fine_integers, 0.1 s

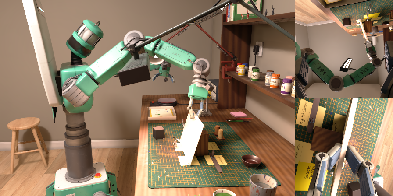R 490 -574 167, -32 -34 -88, -94 23 25, 6. L 589 45 204, -40 -81 -44, 91 -40 -10, 116. Base. Camera 18 -1426 512, 29 92 -26, 95 -30 -2
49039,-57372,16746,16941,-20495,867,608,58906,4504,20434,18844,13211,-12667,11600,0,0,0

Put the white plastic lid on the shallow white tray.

49060,-57394,16662,16949,-20513,895,0,58919,4499,20422,18847,13219,-12667,11600,2,3,1
